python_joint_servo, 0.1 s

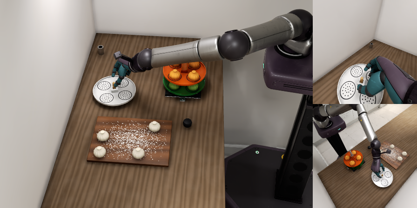R joints -52 79 -56 71 28 23 94, 736 171 85, 44 23 -87, 45 -89 -1, 30, tips 15 15 124, 15 78 125, 6 43 74, -10 40 66, -21 39 60. Torso joints 816. Base. Camera 235 1464 1309, 17 -69 -71, -97 -24 0
arm.servo_j([-0.903, 1.373, -0.974, 1.236, 0.483, 0.408, 1.637])
arm.gripper.move(0.030)
arm.move_thumb(0.015, 0.015, 0.124)
arm.move_index(0.015, 0.078, 0.125)
arm.move_middle(0.006, 0.043, 0.074)
arm.move_ring(-0.010, 0.040, 0.066)
arm.move_little(-0.021, 0.039, 0.060)
torso.move(0.816)
base.move(0.000, 0.000, 0.000)

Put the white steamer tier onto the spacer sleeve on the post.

arm.servo_j([-0.898, 1.380, -0.976, 1.227, 0.485, 0.406, 1.642])
